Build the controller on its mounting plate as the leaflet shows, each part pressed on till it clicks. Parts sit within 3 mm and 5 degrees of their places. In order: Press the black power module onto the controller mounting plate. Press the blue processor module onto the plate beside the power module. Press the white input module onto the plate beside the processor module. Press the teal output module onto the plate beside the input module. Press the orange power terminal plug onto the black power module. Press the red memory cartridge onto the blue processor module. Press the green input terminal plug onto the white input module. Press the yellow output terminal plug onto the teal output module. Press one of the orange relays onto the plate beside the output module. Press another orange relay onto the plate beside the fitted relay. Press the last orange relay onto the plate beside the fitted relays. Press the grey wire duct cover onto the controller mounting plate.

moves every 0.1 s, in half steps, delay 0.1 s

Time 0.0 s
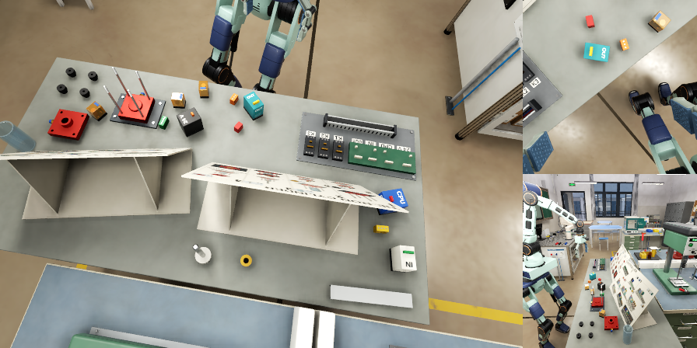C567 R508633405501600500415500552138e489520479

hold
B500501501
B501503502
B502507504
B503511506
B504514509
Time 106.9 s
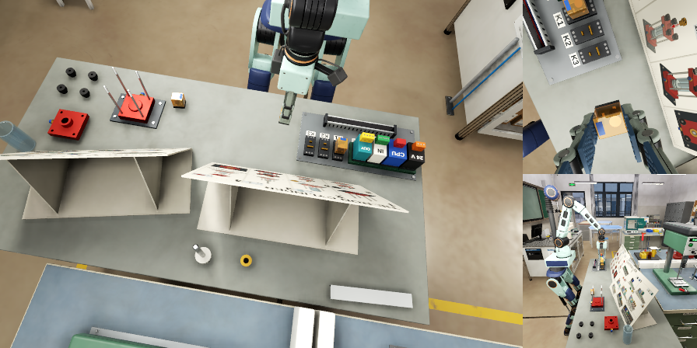C567 R521653357500600501480501402033e523523421

R613548487499494497500
R603556488498494499500
R582562490498494499500
R558566493
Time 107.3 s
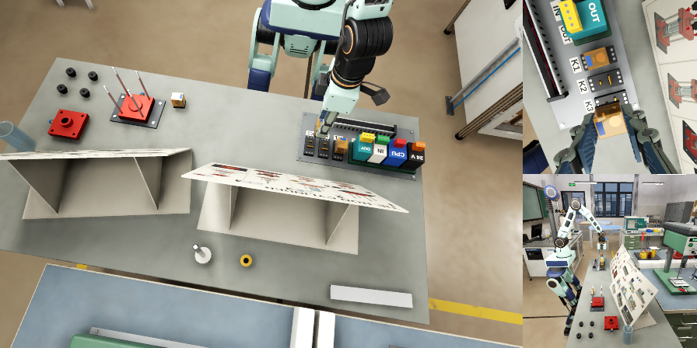C567 R544665355500600502485502401033e529527410

R529560496
R510548500
R502528501
R499512502
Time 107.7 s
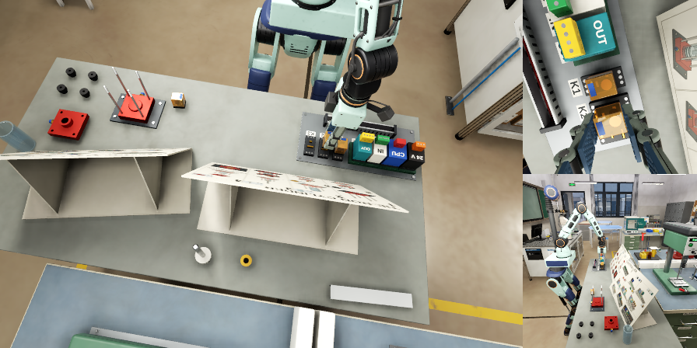C567 R550677354500600501485501401033e533533399

hold
hold
R498502499497498501500
R498504499
R499508502
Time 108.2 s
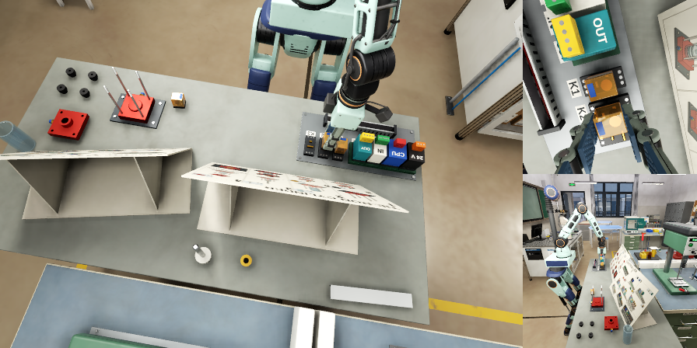C567 R550678354500600500486500401033e533534398

R499514502
R500520500
R502524501
R501528503
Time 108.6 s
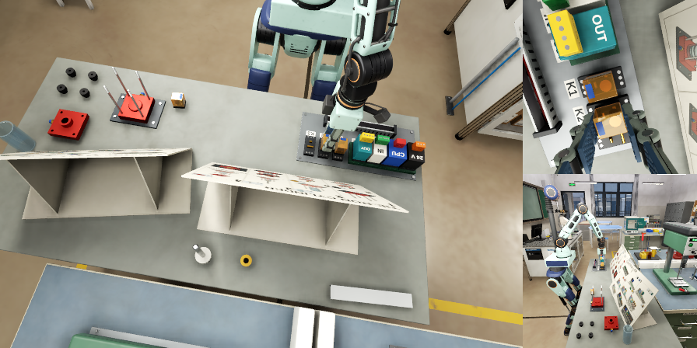C567 R550680354500600499486499401033e534535396

R501530503
R501526503
R499526502501500498500
hold
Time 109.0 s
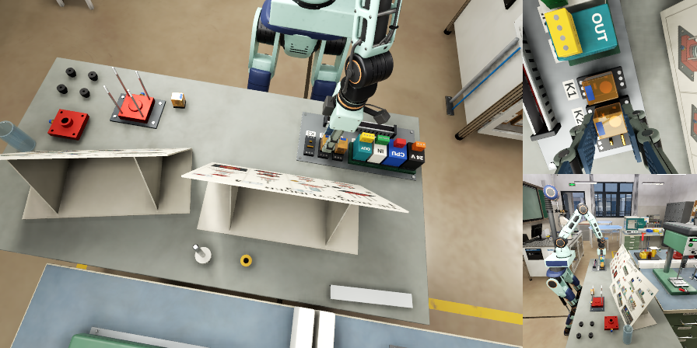C567 R550681354499600499486499401033e535536395

hold
R499512502
R499498502
R499496502
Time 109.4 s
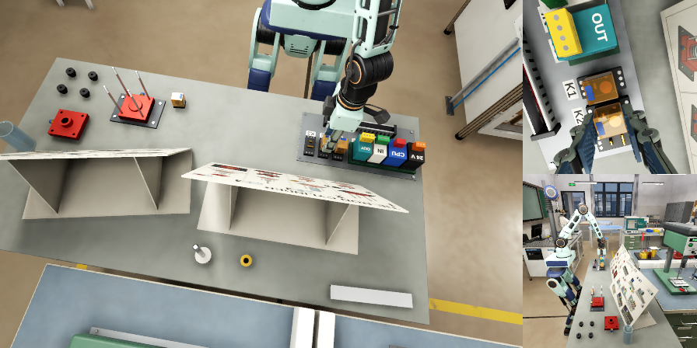C567 R550681354499600499486499401033e535536396

hold
hold
R500496500500502500513
hold
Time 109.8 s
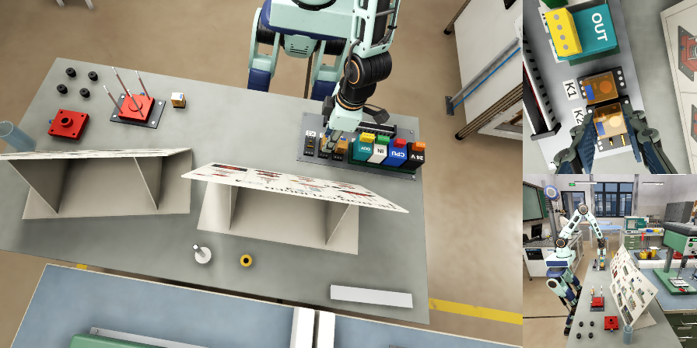C567 R550681354500600499486499401033e534535396

hold
hold
R500490500
R500470500
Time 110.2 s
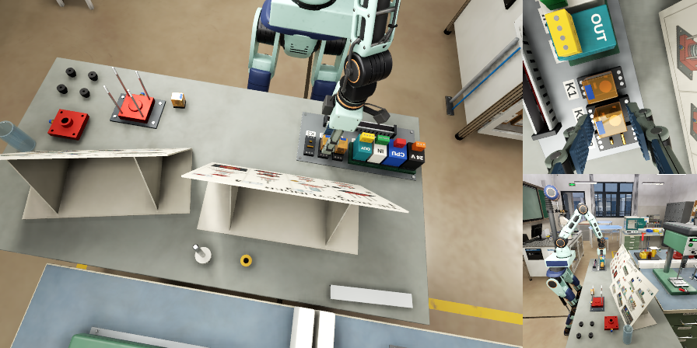C567 R550680354500600499485499401046e534535396

R488458504502502501500
R466460511502508501500
R436470519501516498503
R407478526501528498500
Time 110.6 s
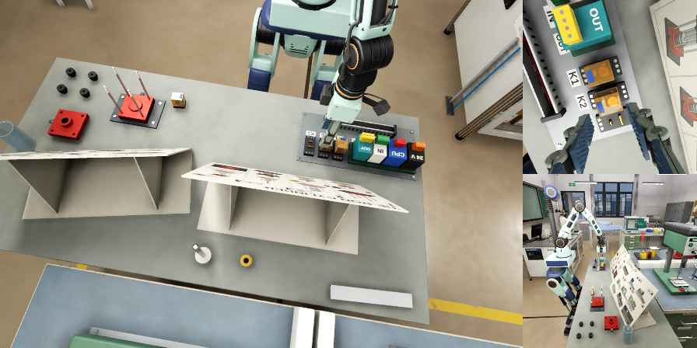C567 R545672356500600499481499402046e532531403

R389484531500536500505
R380488534500544500500
R379492536502548501503
R375494538502552501500
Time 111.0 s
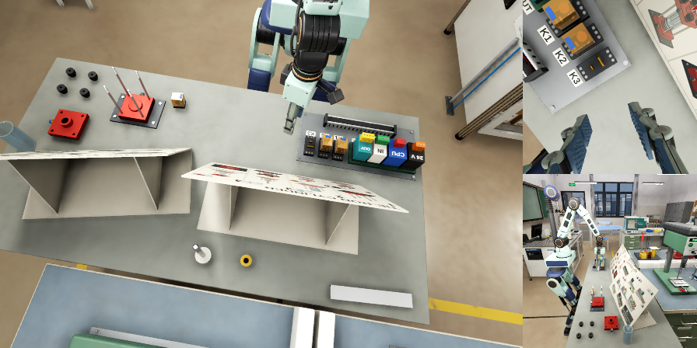C567 R520669363501600499453500412053e523527411

R377496535502552501500
R379498536502554501500
R376502537502556501500
R376504537502556501500
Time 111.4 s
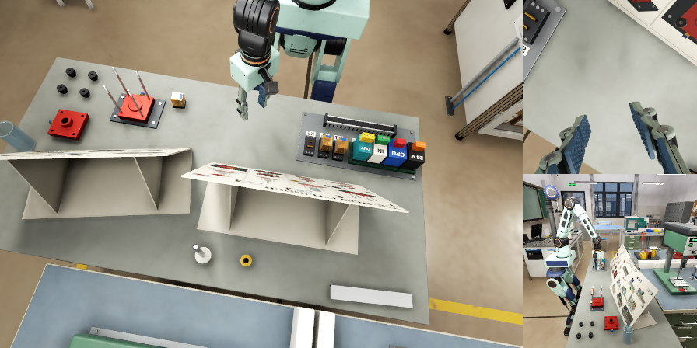C567 R493668370501600500422501438054e514526416

R374506535501554503503
R376508537501552503500
R378512538502548501500
R382516536502542501500
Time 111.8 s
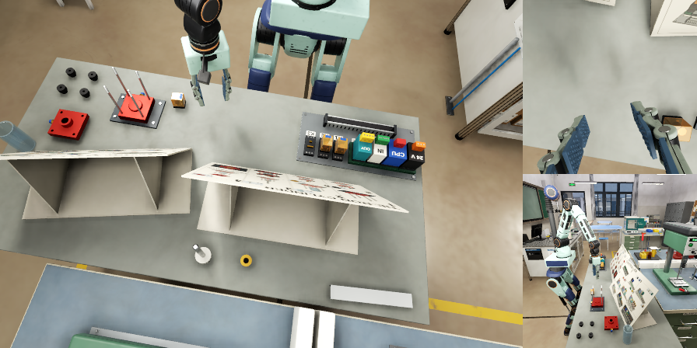C567 R466669378501600500403501474057e504529416

R395518530501536503500
R412520527501528503500
R436524519499518502500
R458528512499510502500
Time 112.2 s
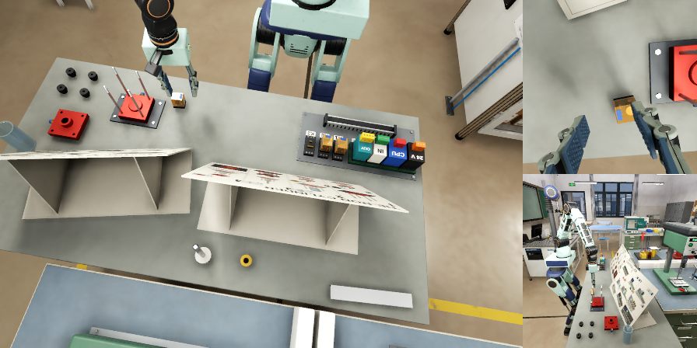C567 R444674385501600501400501498057e492536415

R479522505501504503500
hold
R500500500
hold
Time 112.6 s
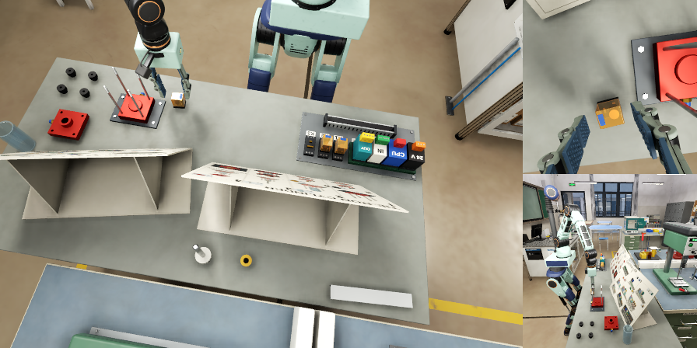C567 R440677386500600501400500502057e487539414

hold
R503520502
R504540505
R502548504
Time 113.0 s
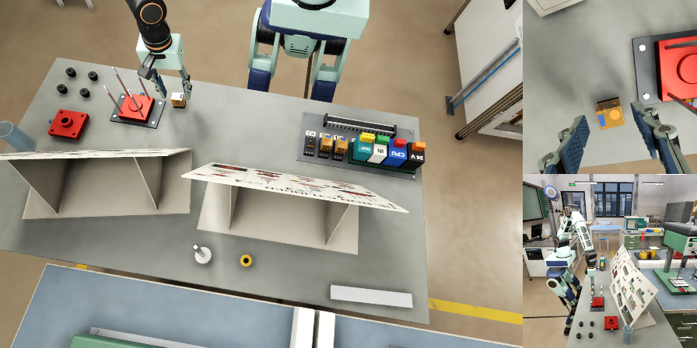C567 R441680386500600501400500501057e487540413

R499540502
R502524501
R500506500
Re505498496
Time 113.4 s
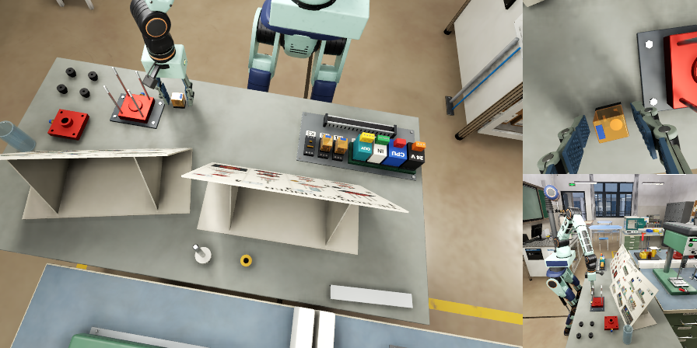C567 R441687387500600501400500501057e483545411

hold
hold
R500500500500502500460
R500500500500502500460
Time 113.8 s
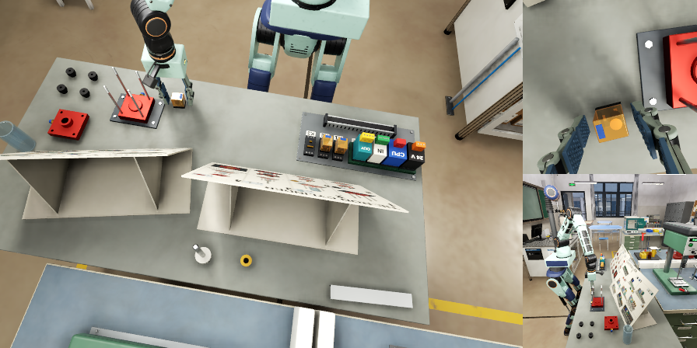C567 R441687387500600501400500502057e483544410

R500500500500500500460
R500500500500498500460
R500500500500500500461
hold
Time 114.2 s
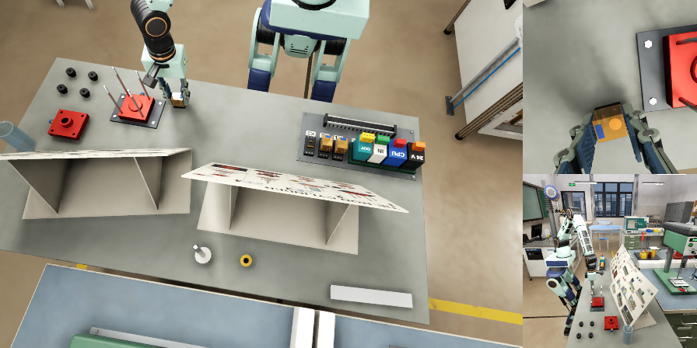C567 R440687387500600501400500502033e483544410

hold
hold
R501498498
R501482498
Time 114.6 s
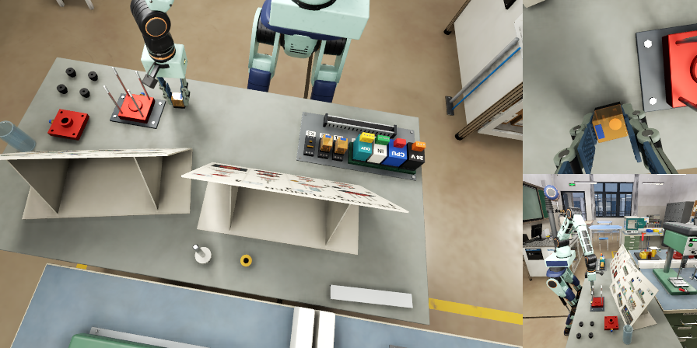C567 R440687387500600501400500502033e483544410

R506464499500498500500
R527454492500492500500
R553452483500484500500
R578458474500474500500
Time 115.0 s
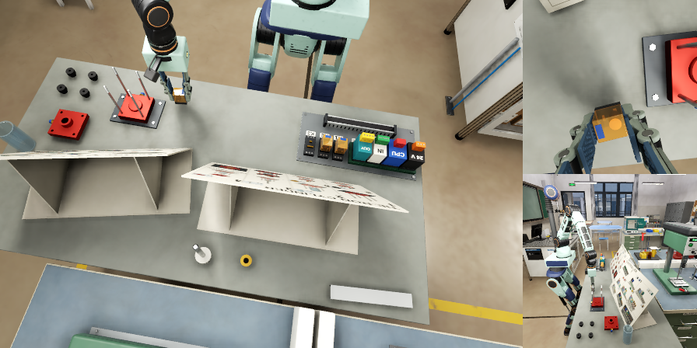C567 R445679385500600500400500498033e488540412

R600464466500464500500
R608472465501456498500
R612478463501452498500
R612484463499448497500
